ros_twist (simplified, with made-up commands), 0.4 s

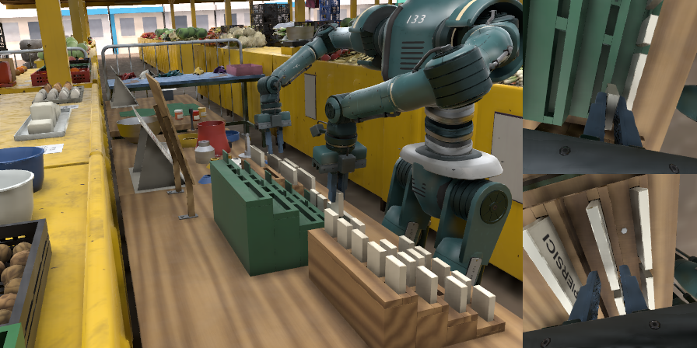R 309 -422 118, -1 17 -99, -100 0 1, 25. L 345 108 131, 0 -17 -99, -100 -1 1, 11. Base. Camera 822 1102 516, -28 -92 -29, -95 30 -5

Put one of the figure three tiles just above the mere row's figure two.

right_twist: {linear: {x: 0.000, y: 0.000, z: 0.000}, angular: {x: 0.00, y: 0.00, z: 0.00}}
right_gripper: {position: 0.025}
left_twist: {linear: {x: 0.039, y: -0.216, z: -0.018}, angular: {x: 0.00, y: 0.00, z: 0.00}}
left_gripper: {position: 0.000}
cmd_vel: {linear: {x: 0.000, y: 0.000}, angular: {z: 0.000}}
